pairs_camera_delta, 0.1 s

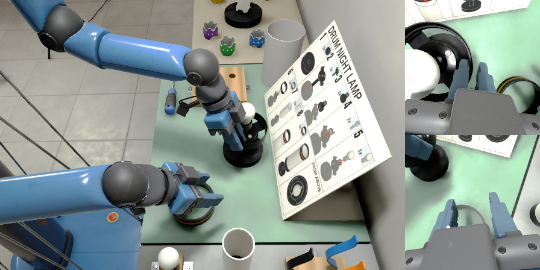R 14 118 720, 65 16 74, 48 67 -57, 50. L 85 17 800, 40 68 62, -35 73 -58, 16. Base. Camera 1554, -5 -62 -78

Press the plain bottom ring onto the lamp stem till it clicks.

R: position x=+0 y=+0 z=+0 | L: position x=-1 y=-7 z=-8 | base forward=+0 left=+0 turn_left=+0.0
